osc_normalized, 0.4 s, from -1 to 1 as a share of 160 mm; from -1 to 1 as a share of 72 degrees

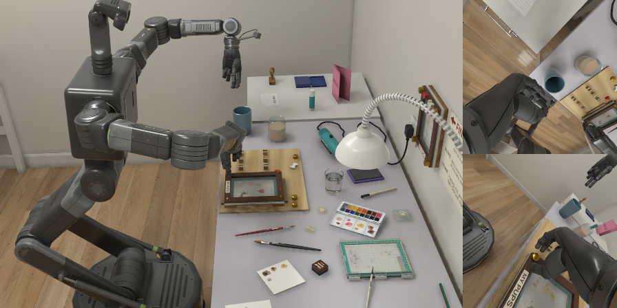R 400 -8 63, 0 0 -100, -14 99 0, 32, tips 15 23 124, 24 70 125, 7 70 126, -10 40 66, -21 39 59. L 421 402 202, -9 -88 -47, -5 -46 88, 23, tips 15 -27 124, 24 -66 125, 6 -66 125, -10 -40 66, -21 -39 59. Base. Camera 513 -1607 1117, -5 85 -53, 100 3 -5

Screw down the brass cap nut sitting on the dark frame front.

[0.004, -0.003, -0.004, -0.005, 0.000, 0.603, 0.37, 0.000, 0.015, 0.000, 0.001, -0.017, -0.003, 0.000, -0.016, -0.003, 0.000, 0.000, 0.000, 0.000, 0.000, 0.000, 0.002, 0.000, -0.001, 0.000, 0.000, 0.000, 0.51, 0.000, 0.000, 0.000, 0.000, 0.000, 0.000, 0.000, 0.000, 0.000, 0.000, 0.000, 0.000, 0.000, 0.000, 0.000, 0.000, 0.000, 0.000]
